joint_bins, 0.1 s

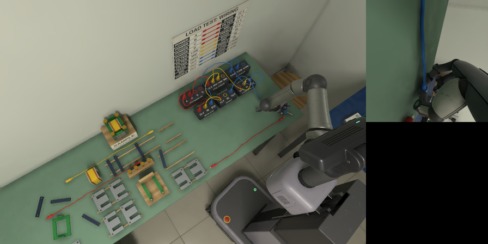R joints 108 49 11 101 75 80 -68, 284 -436 6, -69 -21 -70, 27 -96 2, 2, tips 15 27 90, 19 46 92, 5 37 57, -8 33 51. Torso joints 795. Base. Camera 225 442 1329, 28 -28 -92, -68 -73 1

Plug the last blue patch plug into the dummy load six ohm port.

135 128 127 129 130 131 124 0 128 127 129 128 129 129 128 128 127 128 128 127 128 128 128 128
